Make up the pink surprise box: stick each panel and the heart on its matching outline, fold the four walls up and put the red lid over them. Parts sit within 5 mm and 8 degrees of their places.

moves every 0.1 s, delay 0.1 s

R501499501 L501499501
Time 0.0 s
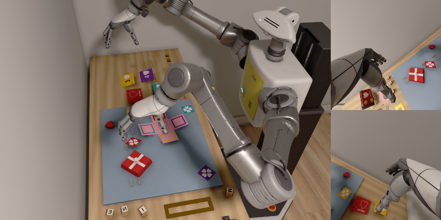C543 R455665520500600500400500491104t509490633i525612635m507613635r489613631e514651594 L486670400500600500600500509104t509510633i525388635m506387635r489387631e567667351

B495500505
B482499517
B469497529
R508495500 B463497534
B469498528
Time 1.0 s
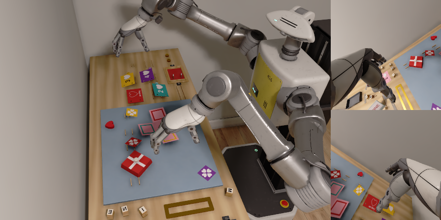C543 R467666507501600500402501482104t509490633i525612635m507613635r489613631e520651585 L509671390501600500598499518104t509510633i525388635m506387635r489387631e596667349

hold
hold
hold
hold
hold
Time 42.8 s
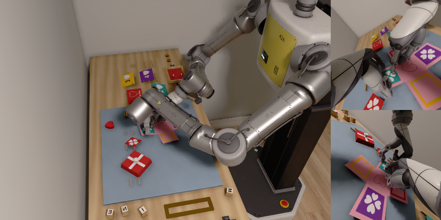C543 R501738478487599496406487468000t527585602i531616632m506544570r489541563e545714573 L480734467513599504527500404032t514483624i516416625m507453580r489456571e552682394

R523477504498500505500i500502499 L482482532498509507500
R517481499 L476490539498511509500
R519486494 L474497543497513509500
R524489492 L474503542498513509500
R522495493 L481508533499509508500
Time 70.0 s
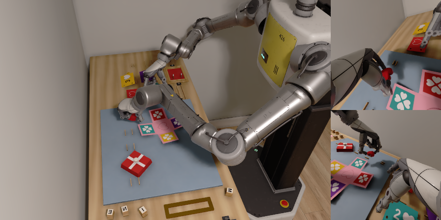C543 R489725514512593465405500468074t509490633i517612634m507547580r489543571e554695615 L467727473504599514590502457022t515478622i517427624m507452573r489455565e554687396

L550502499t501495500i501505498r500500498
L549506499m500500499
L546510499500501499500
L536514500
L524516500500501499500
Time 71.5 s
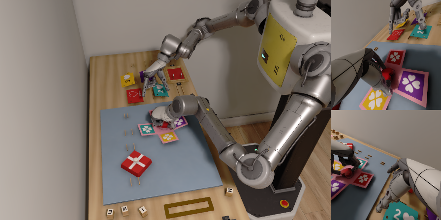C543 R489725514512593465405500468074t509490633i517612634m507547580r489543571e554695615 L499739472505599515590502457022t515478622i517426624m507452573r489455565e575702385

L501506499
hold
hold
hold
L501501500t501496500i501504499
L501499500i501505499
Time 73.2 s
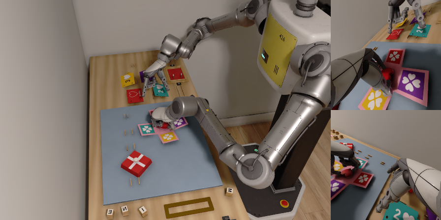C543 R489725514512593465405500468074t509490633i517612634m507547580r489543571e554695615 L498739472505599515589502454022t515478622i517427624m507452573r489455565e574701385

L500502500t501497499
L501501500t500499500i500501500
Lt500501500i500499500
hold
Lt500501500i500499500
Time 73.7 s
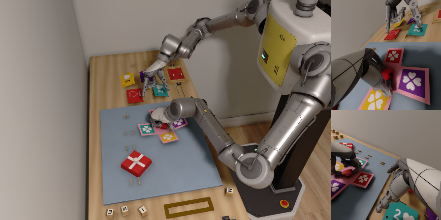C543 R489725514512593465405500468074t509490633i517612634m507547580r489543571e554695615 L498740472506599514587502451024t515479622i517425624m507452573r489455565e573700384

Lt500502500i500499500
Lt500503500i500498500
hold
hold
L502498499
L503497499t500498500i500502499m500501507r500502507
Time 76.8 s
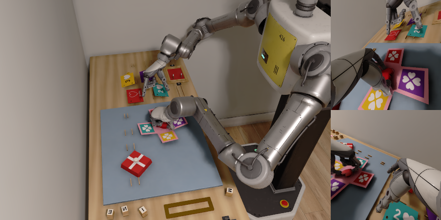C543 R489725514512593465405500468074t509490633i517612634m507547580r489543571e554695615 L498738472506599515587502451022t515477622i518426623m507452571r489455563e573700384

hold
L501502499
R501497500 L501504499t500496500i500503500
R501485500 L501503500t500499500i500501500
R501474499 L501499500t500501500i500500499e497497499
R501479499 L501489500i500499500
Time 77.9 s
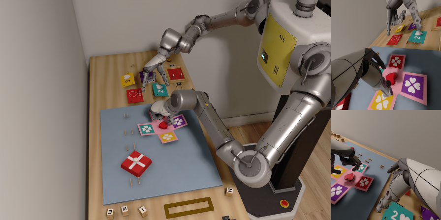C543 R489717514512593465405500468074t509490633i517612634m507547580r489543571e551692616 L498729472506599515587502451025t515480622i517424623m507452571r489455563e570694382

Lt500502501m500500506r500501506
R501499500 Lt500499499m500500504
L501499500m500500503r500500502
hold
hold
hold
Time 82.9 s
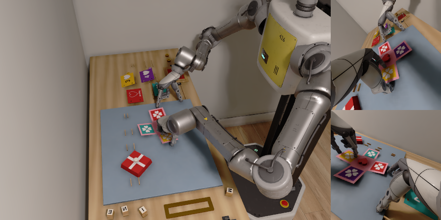C543 R506737507512593465405500469074t509490633i517612634m507547580r489543571e564708611 L504737454497600505547505412039t512487634i516411635m507453580r489456572e577682366

R503496493 L499495507503500502500
R503492493 L499489506507500504500
R504488492498499500500 L500484505510500506500
R504485490496499499500 L500481507512500507500
R505484488494500498500 L499480510513500507500
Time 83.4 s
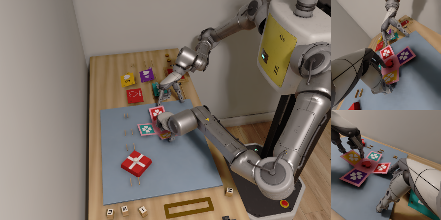C543 R507733503513592462405500468074t509490633i517612634m507547580r489543571e562708609 L503731458490598518546521414039t512488634i516411635m507453580r489456572e581683365

R506485486492500497500 L498480511514500507500
R506488485490500497500 L498483513515500507500
R506492484489500497500 L497487514514500507500
R506498484488500496500 L496491516509500505500
R506502484487500496500 L496494517505500503500
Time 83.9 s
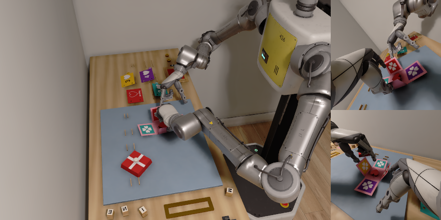C543 R510728495517584448405500468074t509490633i517612634m507547580r489543571e563711606 L501723465479590539542544421039t512488634i516411635m507453580r489456572e585687365

R506504485486500496500 L496497516
R506504487487500496500 L497499512499500500500
R504503490489500497500 L498501510495500498500
R503502494492500498500 L498503508490500495500t500499501
L498504507486500493500
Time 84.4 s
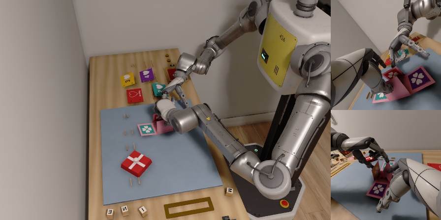C543 R513729487523569431405499468074t509490633i516612634m507547580r489543571e570718603 L499723471480591537542542420039t512488634i516411635m507453580r489456572e581691370

R501500500498500499500 L498503506484499492500
R501500501498500499500 L499504505484499491500
R500501501497500499500 L499505504484500491500t500499500
R500501502496500499500 L499505503485500492500
R500502504495500498500 L499504502487500494500t500498499
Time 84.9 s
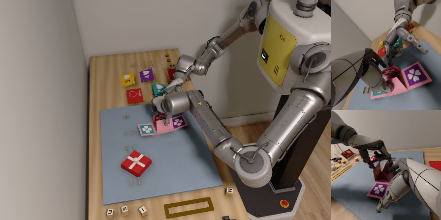C543 R513730487524565427405500468074t509490633i517612634m507547580r489543571e572719604 L498726473495599509547510412039t512487635i516411635m507453580r489456572e567685377

R498504511494500498500 L500504501492500497500
R495507518494500498500i499500500 L501503500
R494509520495500498500 L502502500500500500500
R492510517496500499500 L502503500t499501500i500502500m500500499r500500499
R480508504497501498500 L501502500
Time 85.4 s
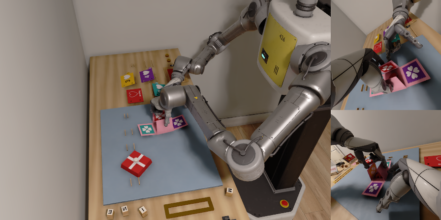C543 R510733494526556422405500468074t509490633i516612634m507547580r489543571e576715611 L498728473500600499548500412038t513486634i516411635m507453580r489456572e562682380

R467505490499502497500i501500500 Lm500500498r500500498
R461503484500503497500 Lt500499500
R463502484500503498500 L501498499
R479501486 L501491500
R496501488 L501484500
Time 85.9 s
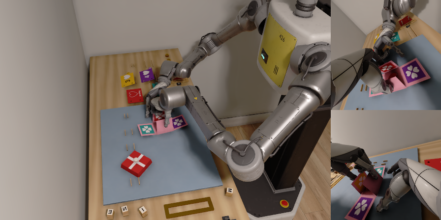C543 R492736488526553419404504471072t509490633i517610635m507547580r489543571e563713603 L498728473500600500548500412039t512488634i516412635m507453578r489456570e561681380

R505501487e500508488 L502481500
R507500485500501500500e501508487 L502483500
R506499484 L501489500
R506499485 L501493500
R505499488
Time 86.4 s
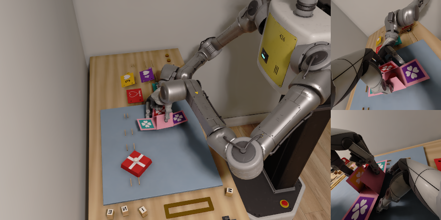C543 R494736481526553419404504472072t509490633i517609635m507547580r489543571e563717598 L498721473500600500548500412039t512488634i516412635m507453578r489456570e560678380

R504499492
R503499495 L501499500
hold
R501499500
hold
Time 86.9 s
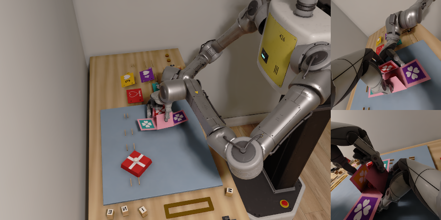C543 R496736478525553419404504472072t509490633i517609635m507547580r489543571e564719594 L498720473500600500548500412039t512488634i516412635m507453578r489456570e560677379

hold
hold
L501503500t500496500i500503500m500500499r500500499
L501506501m500500498r500500498
L501507501t500496500i500503500m500500497r500500497
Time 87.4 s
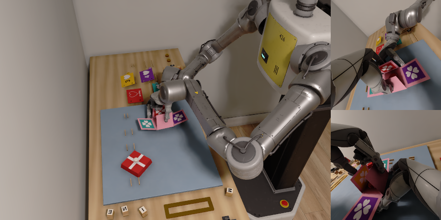C543 R496736478525553419404504472072t509490633i517609635m507547580r489543571e564719594 L498722473500600500548500412038t512487634i516413635m507453578r489456569e560678380

L500507501t500496500i500503500m500500497
Ri500503499 L500508501
Ri500504499 L501509501i501503500r500499499
L501509500t500497500i501503500m500500499
Ri500503499 L501509500t500496500i500503500
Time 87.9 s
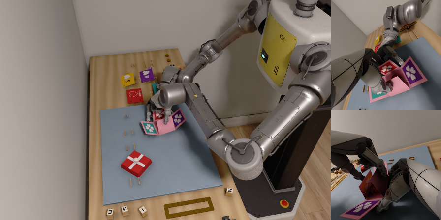C543 R496736478525553419404504472074t509490633i516613634m507547580r489543571e564719594 L498727473500600500548500412034t513484634i517416636m507453574r489455566e561681381

L502508498t500496500i500504500
L502507497t500496500
Ri500499500 L502505498t500496499i500504499
Lt500496499i500504499
Ri500499500 Lt500496500
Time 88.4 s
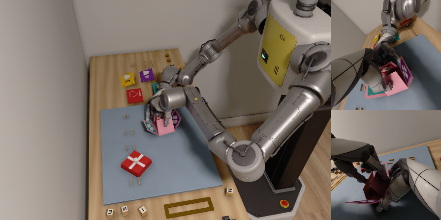C543 R496736478525553419404504472075t509490633i516613634m507547580r489543571e564719594 L498730473500600500548500412029t513481634i516420635m507453574r489455566e562682380

Lt500496500
Ri500499501 Lt500496500
Lt500497500
Rt500506502i500490503 Lt500497500
R501498500t500511503i500485504m500500498r500500498
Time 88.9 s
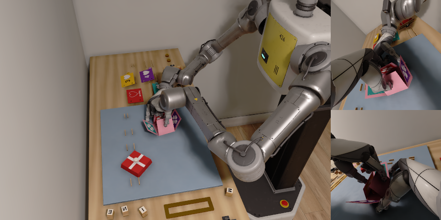C543 R495736478525553419404504472073t509490633i516612634m507547580r489543571e564719594 L498730473500600499548500412028t514480634i516421635m507453574r489455566e562682380

R502498500499500500500t500516503i501482503m500500496r500500497 Lt499497499
R502498500498500500500t500514503r500500497 Lt499497499
R502497499498500499500t498510501m500500497r500500497 Lt499497499
R501497499498500499500t497506500i500497500m500500497r500500497 Lt499496500
R501497500t497505499i500497500m500500497r500500497 Lt499496500
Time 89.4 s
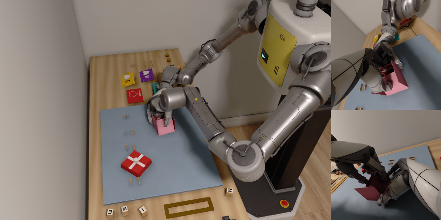C543 R496735478526550418404504472051t511504636i516596637m507547575r489544567e564719595 L498730473500600500548500412027t514480633i516421635m507453574r489455566e562682380

R501497500498500500500t496505499i500496500m500500497r500500497 Lt499496500
R502496500498500500500t497505499m500500497r500501497 Lt499497500
R502496500498501500500t497506500i501496500m500500497r500501497 Lt499497500
R501497500498501500500t497506500i501495500m500500497r500501497 Lt499497500
Rt496506500m500501497 Lt499497499
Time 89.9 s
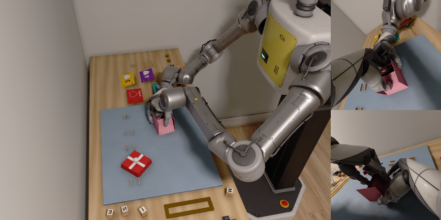C543 R496734478525547416404503473049t511506636i517594637m507547570r489545562e565720595 L498730473500600500548500412027t514480634i516421635m507453574r489455566e562682380

Rt496507500r500501498 Lt499497499
Rt496507500m500501498r500502499 Lt499497499
Rt496507499 Lt499497500
Rt496507499i501495500 Lt499497500
Rt496507499 Lt499497500
Rt496508499i501493499 Lt499497500
Rt495509499i500492499 Lt499497500
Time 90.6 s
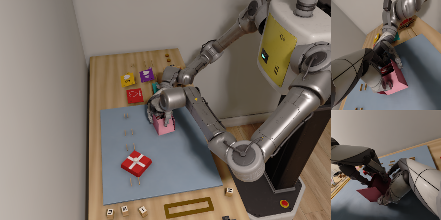C543 R496734478525547416404503473049t511506635i517593636m507548568r489547560e565720595 L498730473500600500548500412026t514479634i516421635m507453574r489455566e562682380

Rt496511499i500491499 Lt498498500
Rt496513499i500489499 Lt499498499
Rt496514499 Lt499499500i500501500
Rt496514499i501488499 L501500499t500501500i500499500
Rt496514499 L501500498
Rt496514499i501488500 L502499498t500501500i500499500
Rt496514499 L502496498t500501500
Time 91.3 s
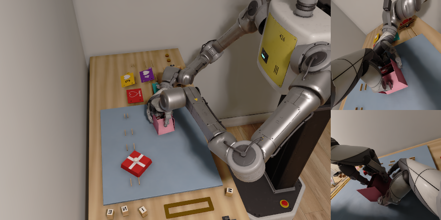C543 R496734478525547416404503473048t511506634i517593635m507548568r489547560e565720595 L498730472500600500548500412029t513481634i516418635m507453574r489455566e562682380

Rt496514499 L501494499t500502500i500499500
Rt495513499 L501489500t499506500i500495500m500500501r500500501
Rt495513499 L501484500i500493500m500500504r500501503
Rt495513499 L501479500i500495500m500500505r500501504
Rt495513499 L500476499t500498500i500501500m500500505r500501504
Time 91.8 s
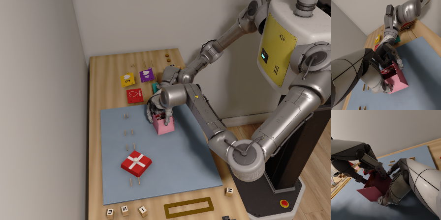C543 R496734478525547416404503473048t511507634i517593636m507548568r489547560e565720595 L498723472500600500548500412038t512487634i516412635m507453577r489456568e561679379

Rt495513499 L496476490500499500500t501493500i500507500
Rt495513499 L489479477500497500500t501490500i500510500
Rt495513499 L483485464500496500500t500499500i500502500
Rt494513499 L479492455500495500500t500490499i501511499m500500498r500500499
Rt494513499 L476496451500494500500t499502500i500501500m500500501r500500501e510486484
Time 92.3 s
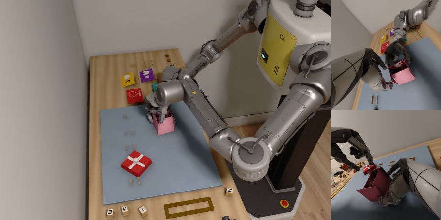C543 R496734478525547416404503473048t511507634i517593636m507548568r489547560e565720595 L491714458499600500552500415027t514479634i516420635m507453580r489456571e564671372

Rt494513499 L476499451500493500500t500499500i500503500m500500501e509489487
Rt494513499 L476502451500493500500t500499501r500500501e508492490
Rt494513499 L477506452500494500500t501488498i501512498m500500498r500500499
Rt494514499 L477510453500494500500t500500501i500499500m499500500r500500499
Rt494514499 L478515454499494500500t500499500i500498501r500501500
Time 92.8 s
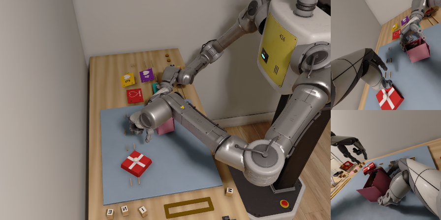C543 R496734478525547416404503473048t511507634i517593636m507548568r489547560e565720595 L479716434500600501561500421015t515472633i517428634m507453579r489456571e568667367

Rt494513499 L484520465499496501500t499504501m500500501r500500501
Rt494513499 L491522479499497501500
Rt494513499 L496515491
Rt494513499
Rt494513499 L501500501
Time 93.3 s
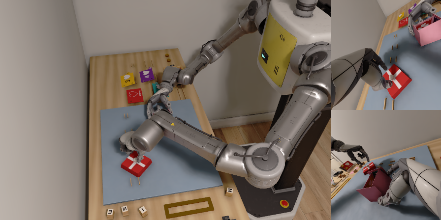C543 R496734478525547416404503473048t511507634i517593636m507548568r489547560e565720595 L472725420500600500566500425021t514475634i517423636m507453580r489457572e569670367

Rt494513500
Rt494514500
Rt494514499 L501505500
Rt494514499 L500512500501500500500
Rt494514499 L500515500
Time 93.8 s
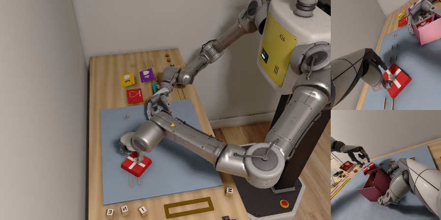C543 R496734478525547416404503473048t511507634i517593636m507548568r489547560e565720595 L472727420500600500566500425021t514475634i517423636m507453580r489457572e569670368

Rt494513499 L501512500
Rt494514499 L501506500
Rt494514499
Rt494514499 L501499501
Rt494514499 Lt501497500i500501500
Rt494514499 Lt501494500i499505500
